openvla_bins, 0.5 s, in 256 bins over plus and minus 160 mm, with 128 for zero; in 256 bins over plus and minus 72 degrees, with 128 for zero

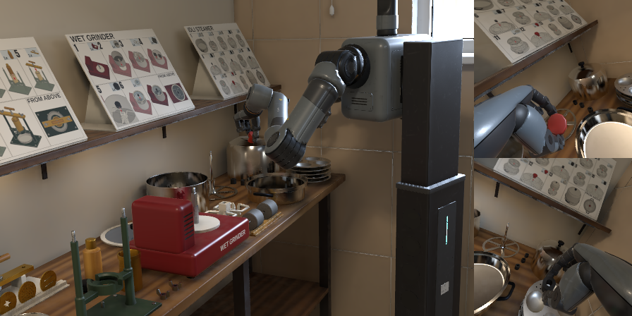R 305 -136 2443, -25 96 16, -77 -30 57, 10, tips 17 26 123, 25 60 125, 6 44 68, -13 41 61. L 48 -76 2226, 11 86 49, 55 36 -75, 15, tips 16 -22 123, 25 -63 125, 6 -45 63, -13 -42 57. Base. Camera 1473, -4 -97 -22

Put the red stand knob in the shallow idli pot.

129 150 133 128 128 128 0 128 128 128 128 128 128 128 128 128 128 128 128 129 150 133 128 128 128 0 128 128 128 128 128 128 128 128 128 128 128 128 128 128 128
